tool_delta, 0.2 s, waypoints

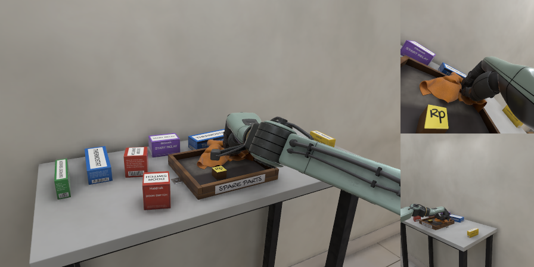R 89 304 712, -7 80 60, -7 -60 80, 0, tips 20 49 149, 33 61 151, 9 64 151, -14 52 67. Camera 339, 0 35 94, 100 -1 0

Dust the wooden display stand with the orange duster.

R589474489500499500500t500516494i496489496m499488495r500500500
